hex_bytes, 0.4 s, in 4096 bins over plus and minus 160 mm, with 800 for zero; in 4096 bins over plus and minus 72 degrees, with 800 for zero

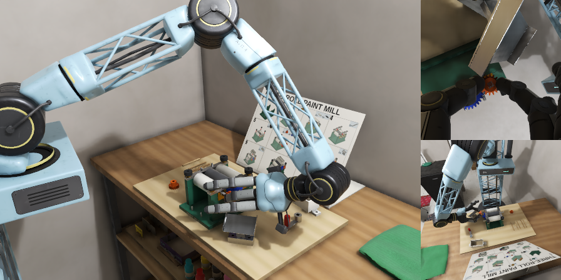R 34 609 966, -74 43 51, -67 -47 -58, 14, tips 0 -21 175, 30 97 176, 0 17 177, -30 95 176. Base. Camera 720, -2 41 91, 100 6 0

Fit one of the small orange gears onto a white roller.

7DB7FE84A800800800FFC800800800800800800800800800800800800800800800
